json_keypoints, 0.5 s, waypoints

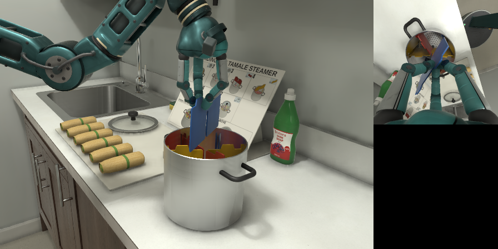R 32 -587 264, 0 -1 -100, 41 91 -1, 0, tips 0 -10 152, 5 3 152, -6 3 151. Camera -593 -561 449, 94 0 -35, 1 -100 2
{"arm": {"points": [31.5, -585.9, 384.4, 27.8, -596.1, 264.5, 36.0, -577.9, 264.3], "thumb": [0.0, -10.4, 151.9], "index": [5.4, 3.1, 151.5], "middle": [-5.9, 3.4, 150.7]}}

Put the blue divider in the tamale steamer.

{"arm": {"points": [30.0, -583.5, 329.7, 23.6, -603.4, 210.1, 38.9, -570.3, 209.4], "thumb": [0.0, 10.4, 139.6], "index": [-17.2, -9.9, 133.0], "middle": [16.8, -10.2, 133.0]}}
